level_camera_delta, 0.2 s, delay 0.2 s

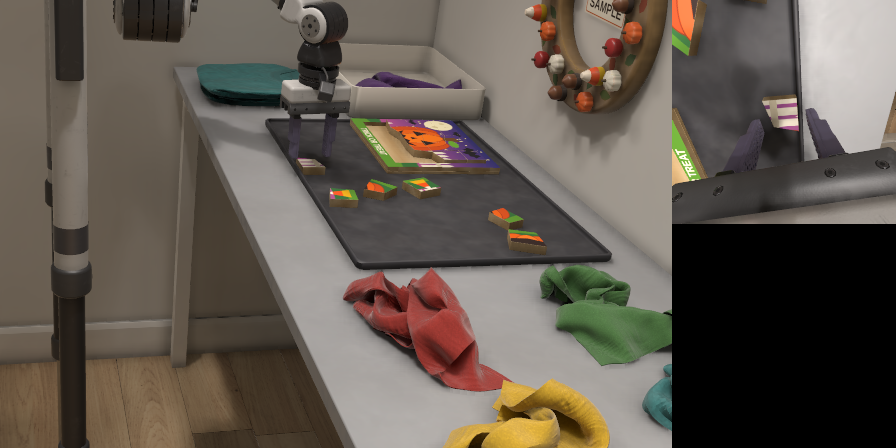R 21 618 1701, 0 100 0, -92 0 -40, 51. Base. Camera 663, 4 41 91, 99 -11 0

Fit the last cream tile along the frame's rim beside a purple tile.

R500516498500500500500
